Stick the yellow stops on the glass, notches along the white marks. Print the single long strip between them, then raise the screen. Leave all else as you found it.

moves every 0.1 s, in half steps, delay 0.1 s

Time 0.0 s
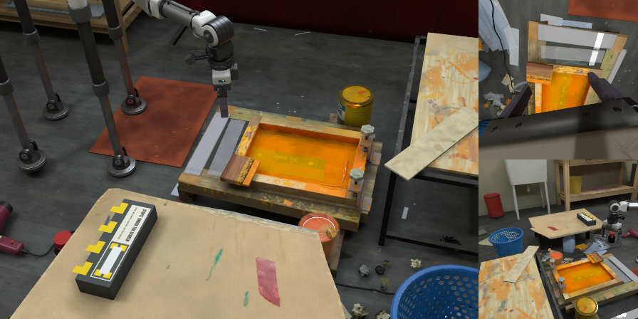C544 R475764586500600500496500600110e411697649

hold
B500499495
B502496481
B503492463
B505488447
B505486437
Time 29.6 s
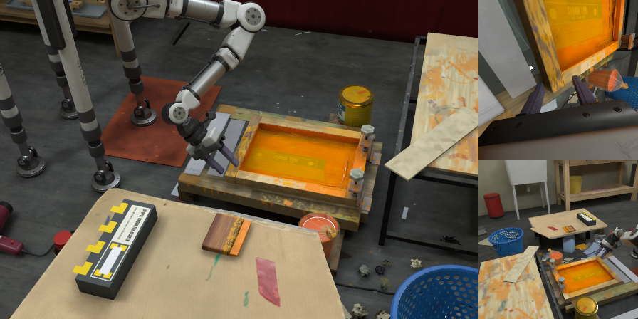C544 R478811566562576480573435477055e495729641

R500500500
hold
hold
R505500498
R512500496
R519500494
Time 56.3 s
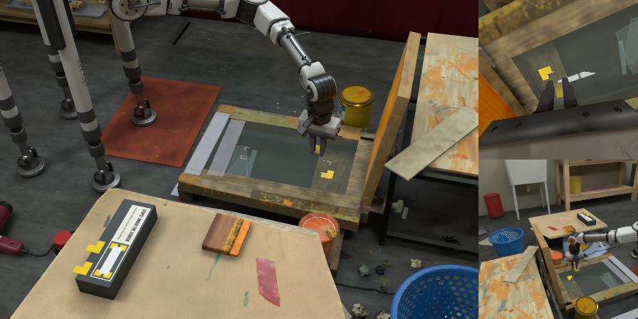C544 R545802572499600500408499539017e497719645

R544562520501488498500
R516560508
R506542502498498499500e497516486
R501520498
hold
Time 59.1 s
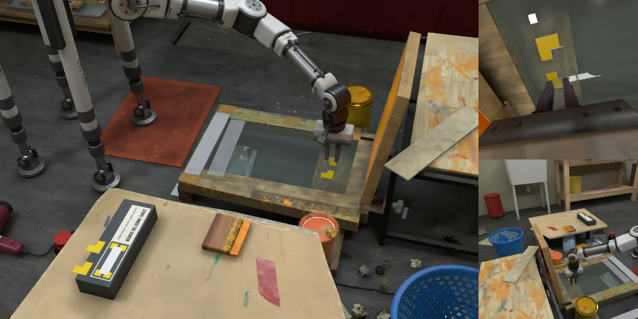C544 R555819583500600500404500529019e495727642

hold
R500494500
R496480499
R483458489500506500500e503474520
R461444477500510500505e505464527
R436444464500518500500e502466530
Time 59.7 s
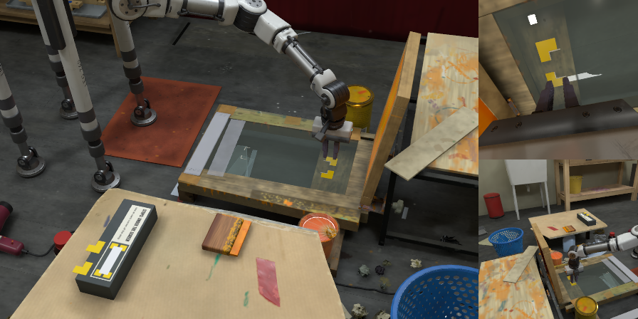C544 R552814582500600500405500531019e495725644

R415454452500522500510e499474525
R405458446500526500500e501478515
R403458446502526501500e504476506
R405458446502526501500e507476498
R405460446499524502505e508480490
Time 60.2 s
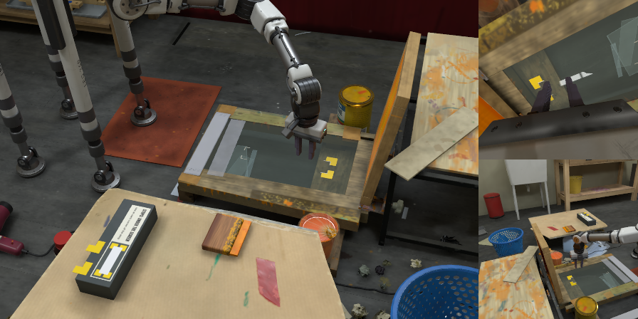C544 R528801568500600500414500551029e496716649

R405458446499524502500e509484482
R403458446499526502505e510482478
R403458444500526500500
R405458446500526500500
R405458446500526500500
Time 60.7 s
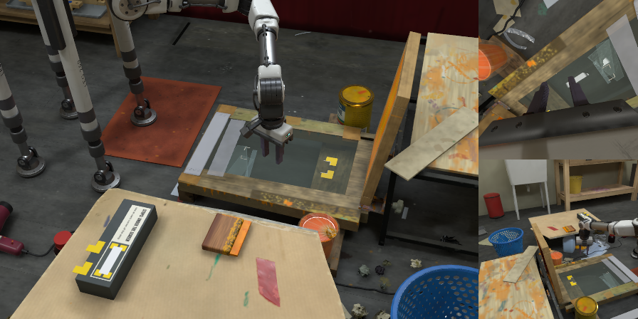C544 R507791556501600500426500567039e498713645

R405460446501526503504e513482452
R405458444501524503500e514480439
R405458446500524500505e511482434
R403458446500526500500e508490431
R405458446500526500500e506488425
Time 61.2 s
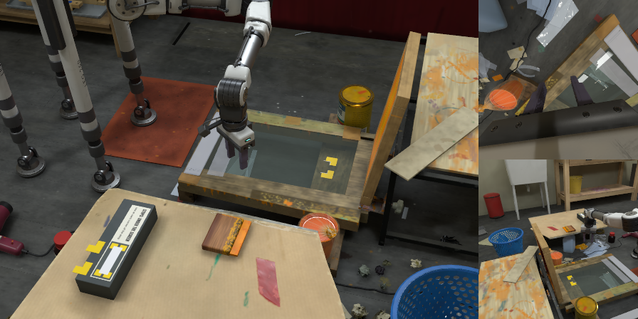C544 R480780541500600500444500583048e502708628

R405458446499526502500e501486415
R405458446499524502505e498486416
R405460446499526502500e493484408
R405460444500526500500
R407462441500526500500
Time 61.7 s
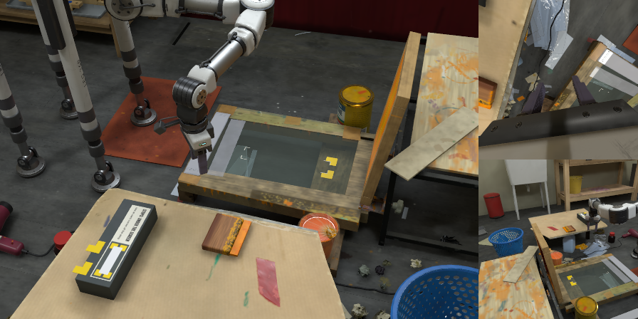C544 R458771529500600500462500593053e501705611

R409464435500526500500
R411472429500526500500
R413478424500526500505e457488391
R419482417499526502500e451484395
R423488413499526502500
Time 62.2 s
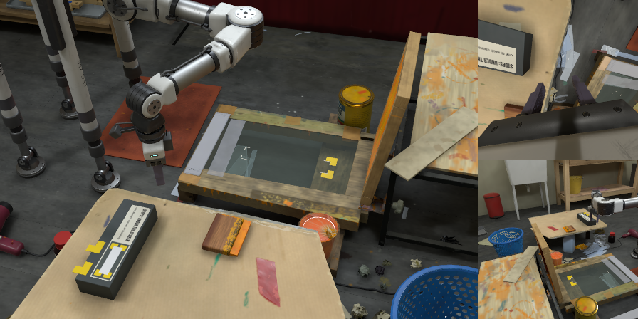C544 R434762510500600501486499599053e491701579

R429496408500526500500
R430498404498526499500
R436504402498526499500e424498411
R436506400497524501500e422496421
R439504399497524501500e414500422
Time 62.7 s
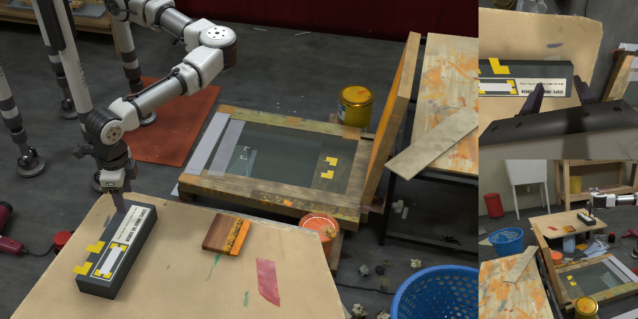C544 R418762489500600501507499600058e477701560

R438504401498524499500e406502425
R442506407500524500500e406502436
R451504418498520499500e413500447
R465502438497514501500e436498466
R478504462498510499500
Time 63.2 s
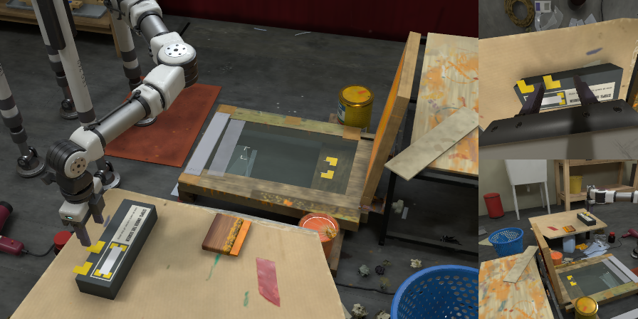C544 R402763465500600501527499596058e451701541

R492502480
hold
hold
hold
hold
R500506500500500500490
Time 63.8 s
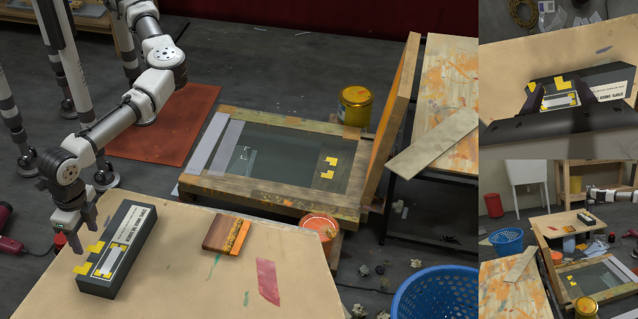C544 R401764463500600500529500596058e448701540

R500514500500500500476
R500524500
R500528500500500500466
R500528500
R500520500
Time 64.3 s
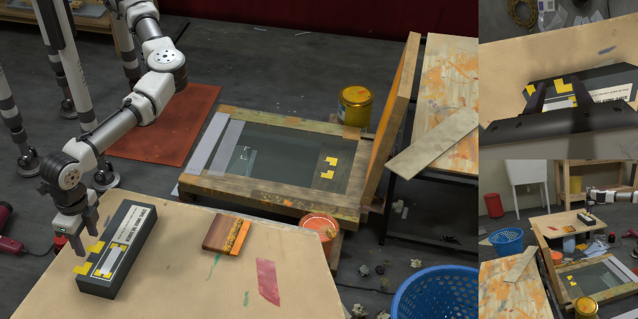C544 R401768463500600500529500596035e448704540

R500510500
hold
hold
R500500500500500500476
hold
hold
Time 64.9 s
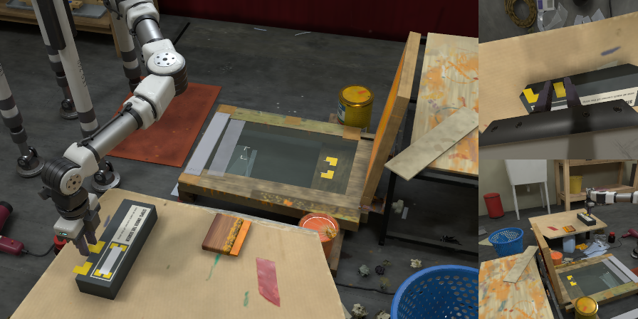C544 R401770463500600500529500596024e448705540

hold
hold
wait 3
R500488500
R503474503
R511456517500504500500
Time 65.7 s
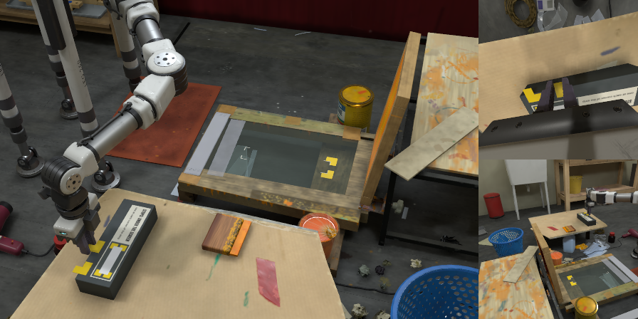C544 R401769463500600500529500596017e448705540

R522452533500510500500e546474521
R539466561500520500500e574478537
R556486586502528501500e596488558
R564500600502532501500e602502571
R565498602502532501500e594500575
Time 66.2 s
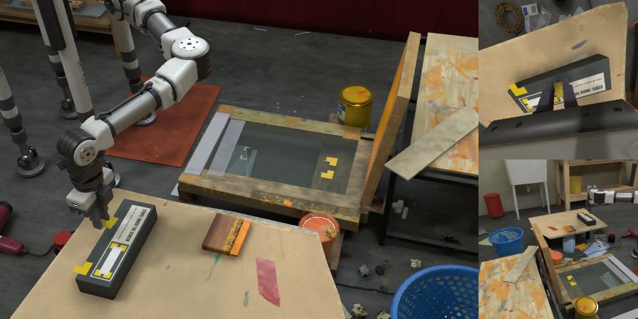C544 R412761479500600499545500589017e467700551

R565502602502532501500e588502581
R565502602503532499500e582496585
R563502602503532499500e574498589
R563508602503532499500e568500593
R564510600502532501500e565504602
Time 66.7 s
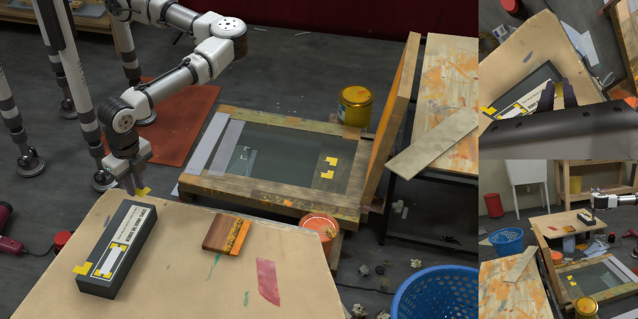C544 R428761504500600499568500573017e487700572

R563522602502534501500e556506603
R562526599502534501500
R563534597502534501500
R561540595502534501500e532514610
R559546594501534498500e527506612
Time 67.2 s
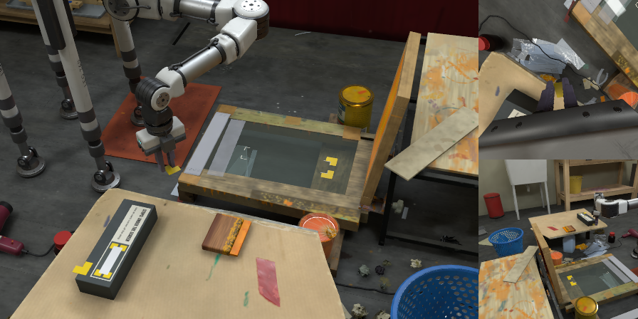C544 R442767526500600500585500553017e498702594

R556550591501534498500e519508611
R556554591500534500500e510510612
R555552588502534501500e505504610
R556556591500534500500e498498612
R557552589501534498500e493492608
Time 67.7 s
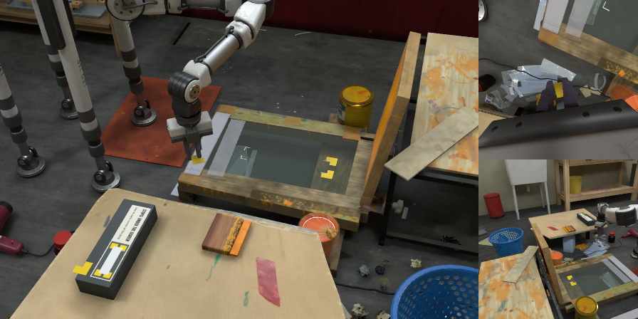C544 R458782551500600500597500523017e502704628

R556554591501534498500e486490608
R555554588502534501500e481490599
R555554588502534501500e477488594
R557554589500534500500e473480586
R557552589500534500500
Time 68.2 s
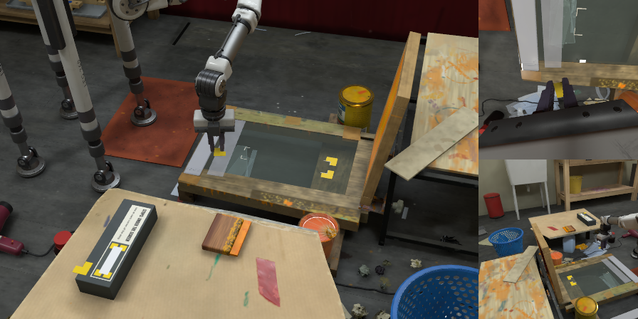C544 R471794571500600500600500496017e498702649

R555554588500534500500
R553556583500532500500
R539564563501522498500
R523568536501514498500e495522509
R508558513
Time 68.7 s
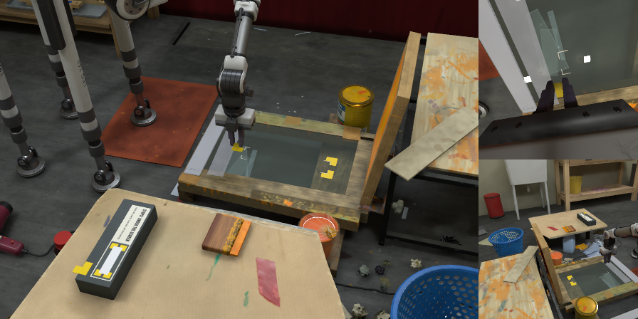C544 R483809590500600500596500472017e492699666

R503540503
R500520500
hold
hold
hold
R498506499
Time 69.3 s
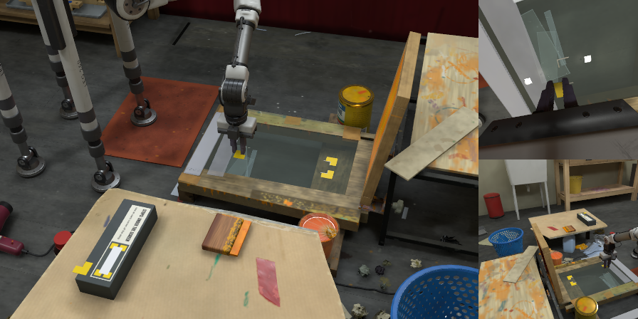C544 R484816591500600500595500470017e492704665

R498514499500498500500
R498518499
R500516500500498500510
R500510500500500500506
hold
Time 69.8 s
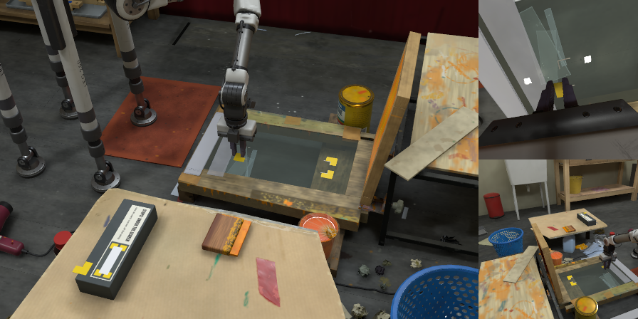C544 R483819591500600500596500471017e492707664

R500502500
hold
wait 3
R500494500
R501488496500500500496
R502486484
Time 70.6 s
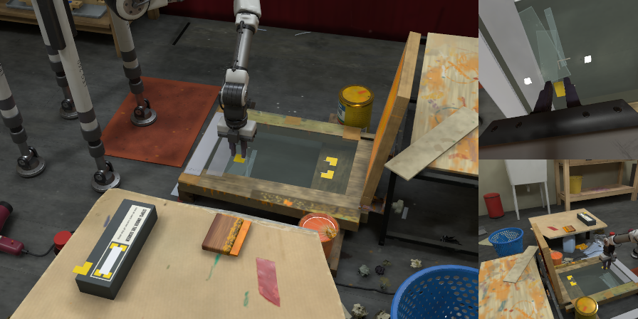C544 R483819591500600500596500471023e492707664

R501492473
R500502470
R501510479
R502514488
R501514496
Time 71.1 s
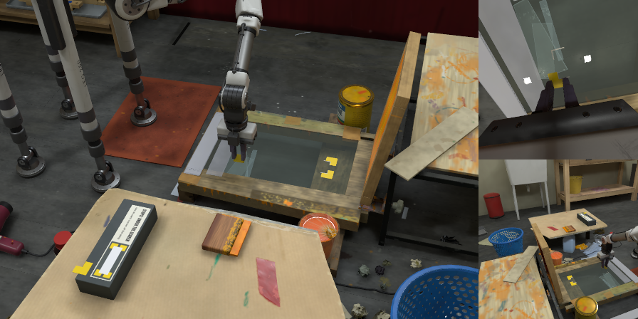C544 R484818586500600500596500471019e494709660

R500510500
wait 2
R500494500
R497480497500498500505
R489454483500494500500
R476436466500488500500e510474484
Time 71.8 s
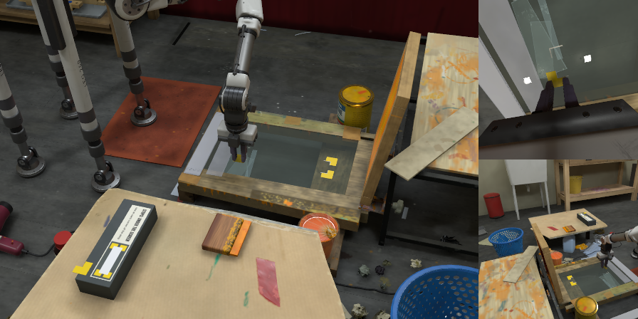C544 R484818585500600500596500471019e494708660

R461430443500480500500e517484466
R448434426500474500510e521502448
R441438417500470500500e523514432
R442438415500470500505e523514425
R443438416500470500500e520514420
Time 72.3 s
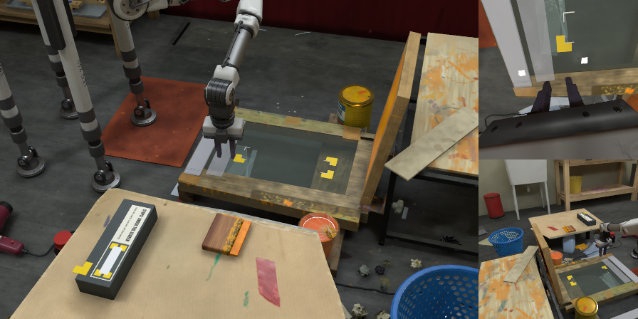C544 R472800569501600500600499491033e499707646

R442438415500470500505e519512413
R443436416500470500500e515504406
R442438415499470502505e510504402
R443436416499470502500e505500400
R442438415500470500505
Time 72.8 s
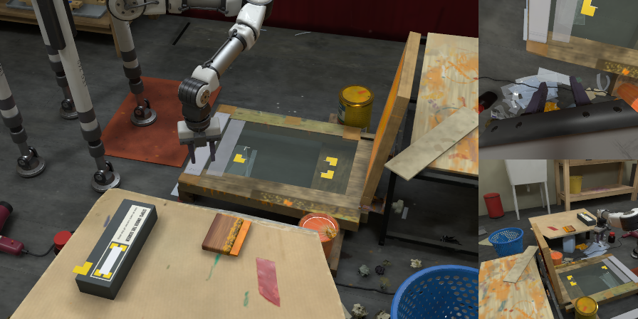C544 R459785550500600500599500515044e502708628

R443436416498470499500
R442440415498468499504
R442444413500468500500e480486391
R442450409500470500500e473482388
R441458404500470500500e466482390
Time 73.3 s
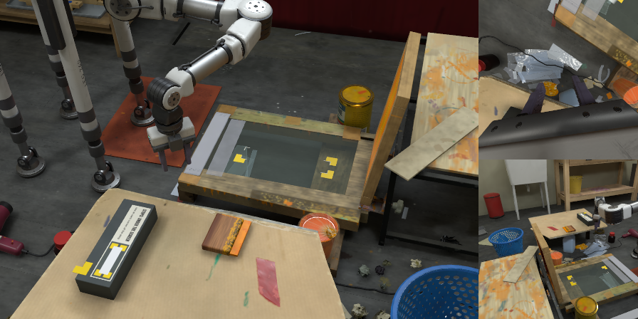C544 R444770529500600500591500541053e499707600

R439466403500468500505e458488393
R438474401497468501500e447494394
R439482397497468501500e443494400
R440492395498468499500e437494405
R442498396500470500500e428496406
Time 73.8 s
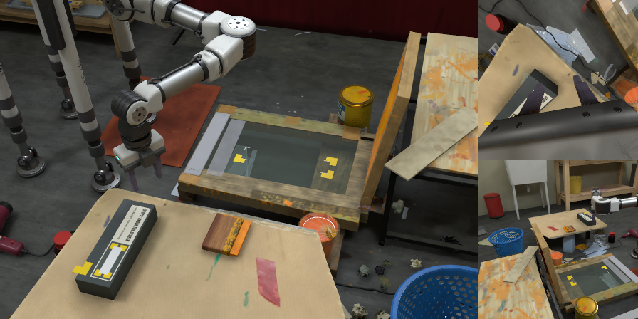C544 R427762501500600501575500566058e484704568

R442502396498470499500e423498413
R443506394497470501500e416502416
R443504394498470499500e409500422
R443506394498468499500e401496426
R443506394498468499500
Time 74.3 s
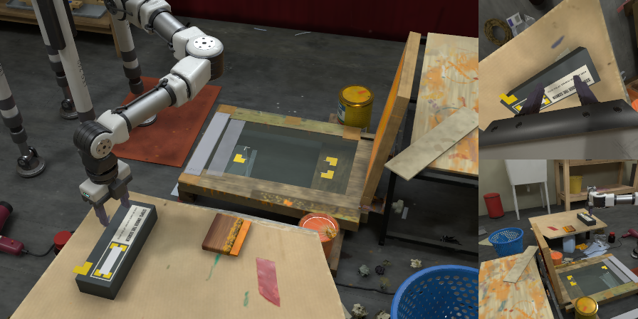C544 R412762475500600501555499584058e461703547

R445506395498470499500
R446504402498472499500
R453504413497476501500
R466504435497482501500
R482504457498488499500
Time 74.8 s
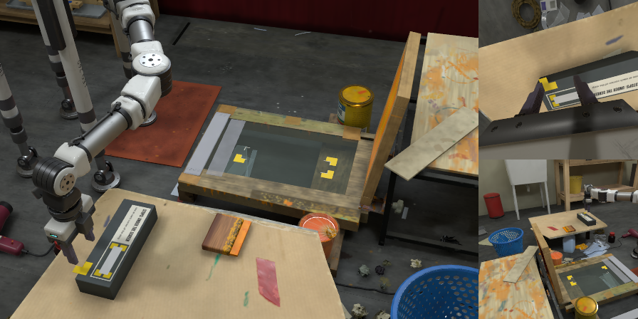C544 R399763452499600501532499595058e431703534

R493502478
hold
hold
hold
hold
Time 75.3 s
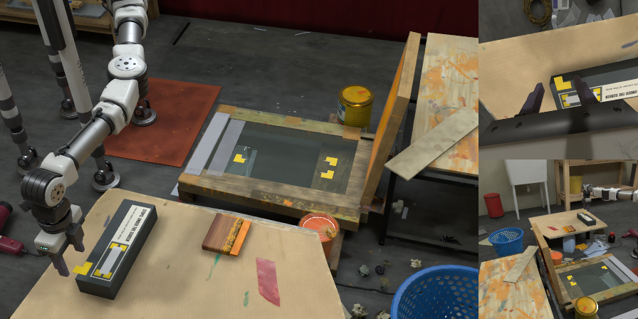C544 R397764448500600501529499596058e426703533

R501508498500500500491
R501516498500500500476
R500524500
R500526500498500499466
R500526500
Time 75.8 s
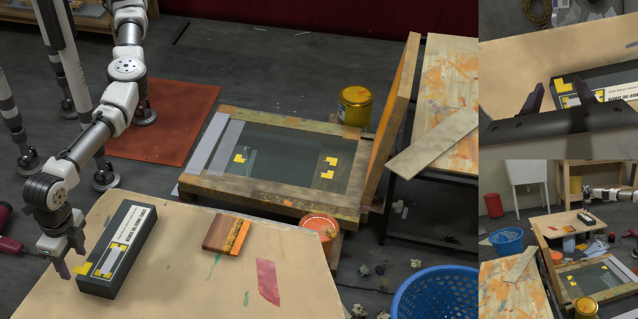C544 R397767448500600501529500596051e425704533

R500520500500500500500
R500512500
Re497496501
hold
R500498500500500500476
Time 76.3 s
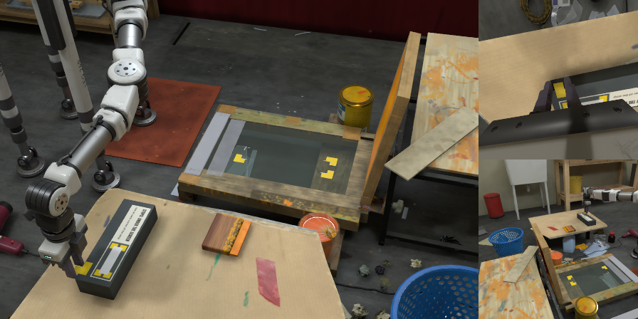C544 R397770448500600500529500596024e425705534

hold
hold
hold
hold
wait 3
R500486500
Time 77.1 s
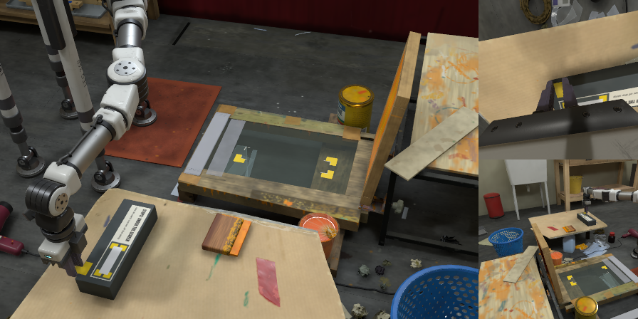C544 R397770448500600500529500596017e425705534

R501472503500502500500
R511456517500510500500
R522456538500520500500
R540466566500534500500e620488533
R552484591500546500500e638494548
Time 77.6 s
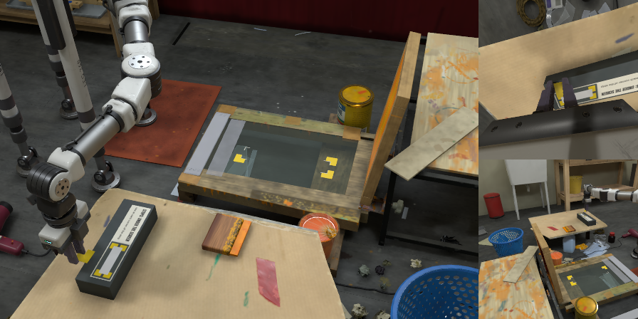C544 R400762453500600500538500593017e433703535

R559498607502554501500e639502563
R560502609502556501500e624506568
R561500607503556499500e608504571
R561502607503554499500e597504573
R561500607503554499500e590504580
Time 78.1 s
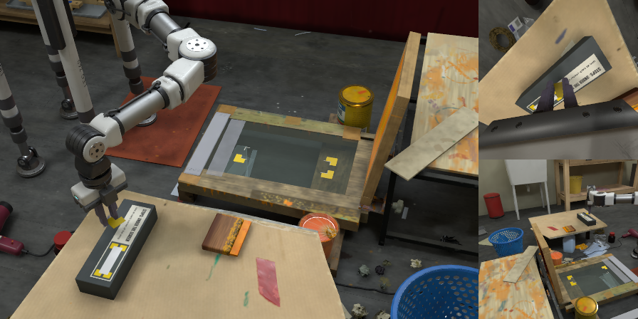C544 R414761478501600499575500566017e465703550

R561502607504556501500e583504583
R561502607504556501500e578500590
R559506607502556501500e570502594
R559508607501558498500e564500598
R562516605503558499500e557504601
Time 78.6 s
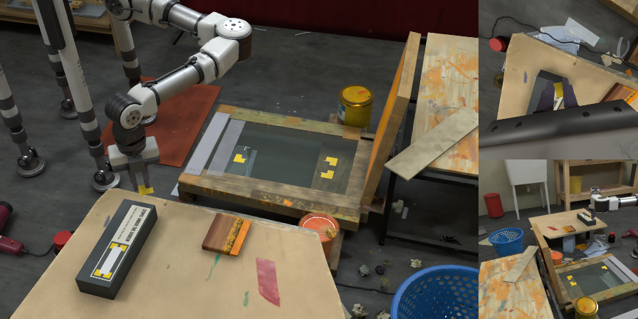C544 R431762507500600499598500520017e490703577

R562522604503558499500e552504608
R561528601502560501500e546506614
R562536599502560501500e537508616
R563540597502560501500e528506617
R561546595502558501500e521502618
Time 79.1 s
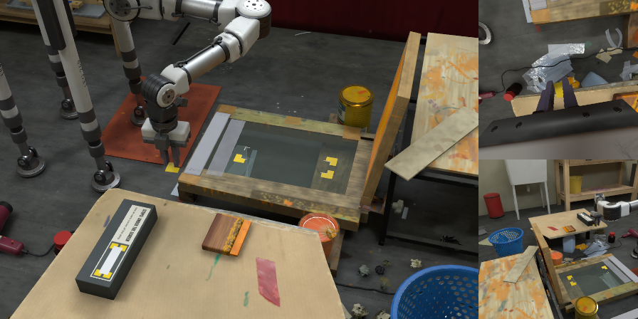C544 R447769532500600500595500469017e500705605

R562548593501558498500
R560548592501560498500
R560548592500560500500
R560548592500560500500e490484616
R560548592500560500500
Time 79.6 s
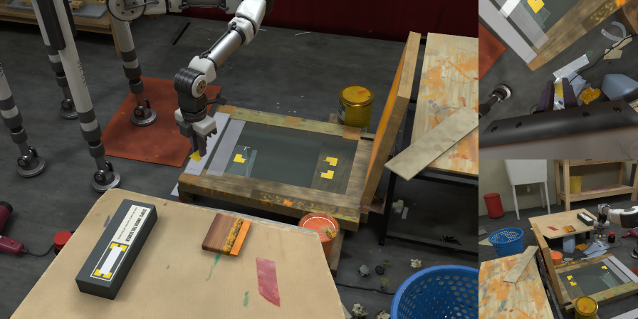C544 R460780553500600499571500430017e502705629

R560548592501560498500
R560548592502558501500
R560548592502558501500
R560548592500560500500e468468582
R560550592500560500500e468466571
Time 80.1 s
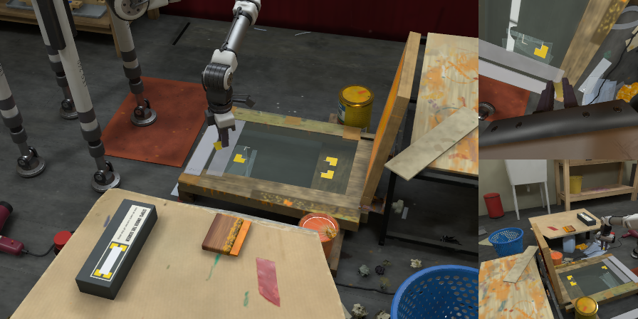C544 R476792576499600500527500404017e496700656

R560548592501560498500e469464561
R560548592501560498500
R556550586500556500500
R543560564500542500500
R526566539500526500500
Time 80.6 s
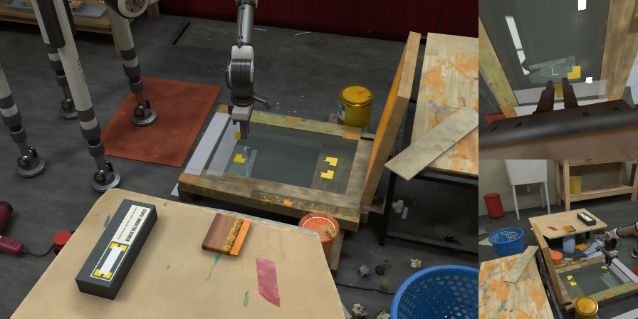C544 R490805599500600500478500402017e489692671

R509558516
R502542505
R501520498
hold
hold
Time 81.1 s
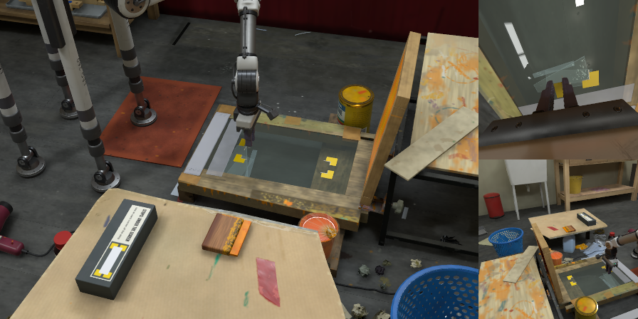C544 R493816602500600500471500404017e488699671

R500500500
hold
R500504500
R498512499
R498518499
R498518499
R499512502500500500510
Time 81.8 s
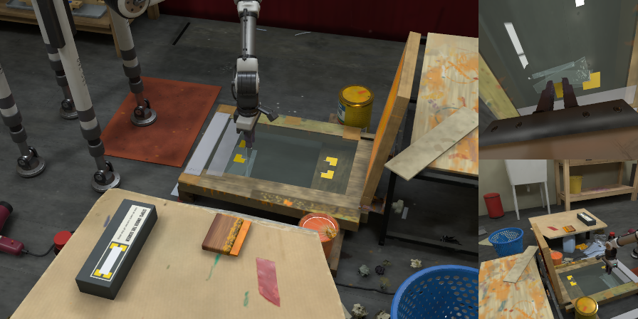C544 R492818602500600500471500404017e488701671

R499506502500500500506
hold
hold
hold
hold
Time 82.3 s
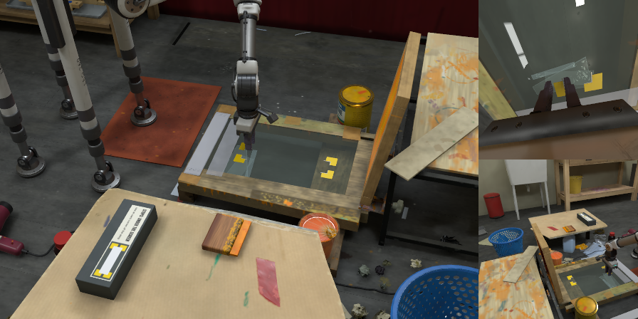C544 R492819602500600500471500404023e488701671

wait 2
R500494500
R498486499500500500496
R485486499
R473492499
R471502498
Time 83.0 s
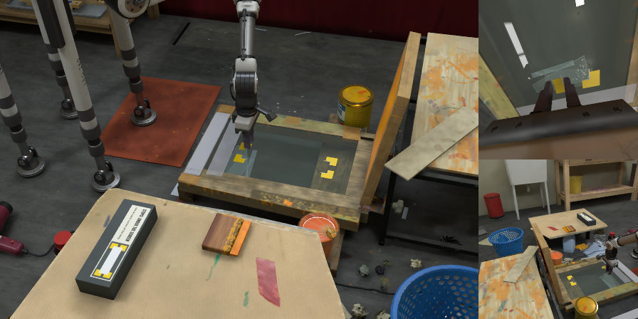C544 R490817602500600500471500404020e488700672

R477510498
R488516498
R496516501
R500510500
hold
